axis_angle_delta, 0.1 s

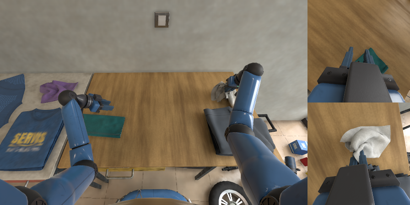R 691 -456 918, 36 0 -93, -13 -99 -5, 8. L 583 254 900, 38 -55 -74, -82 -57 0, 35. Base. Head 0 52. Camera 106 0 1532, 62 0 -78, 0 -100 0

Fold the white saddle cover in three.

right position: 0.5 0.7 3.9; rotation: 0.08 -0.65 0.76 5.3; gripper: 0.6
left position: 0.0 0.0 0.0
base: 0.0 0.0 0.0
head: -0.1 0.0
